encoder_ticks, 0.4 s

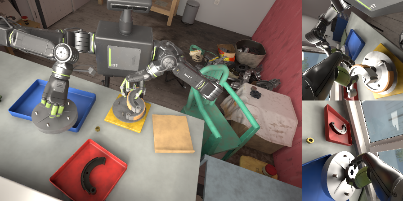R joints 126 55 -103 129 -107 92 -128, 425 -248 129, 7 -42 -90, 98 18 0, 34, tips 16 22 124, 24 70 125, 7 71 125, -10 43 56, -22 41 51. L joints 81 44 -49 134 95 -73 -23, 337 44 142, 47 -16 -87, 25 97 -5, 23, tips 16 -27 124, 24 -65 125, 6 -65 125, -10 -43 56, -22 -42 51. Torso joints 230. Base. Camera 853 12 733, -64 16 -76, 4 99 16
3482,2679,878,3521,826,3090,592,34,16,22,124,24,70,125,7,71,125,-10,43,56,-22,41,51,2975,2544,1490,3568,3131,1212,1790,23,16,-27,124,24,-65,125,6,-65,125,-10,-43,56,-22,-42,51,230,0,0,2048

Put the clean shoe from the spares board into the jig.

3484,2678,880,3520,830,3092,591,19,16,50,116,23,56,122,6,56,120,-11,43,55,-21,41,51,2986,2432,1424,3596,3039,1225,1873,8,18,-56,114,22,-52,121,5,-52,120,-10,-43,56,-21,-41,51,230,0,0,2048
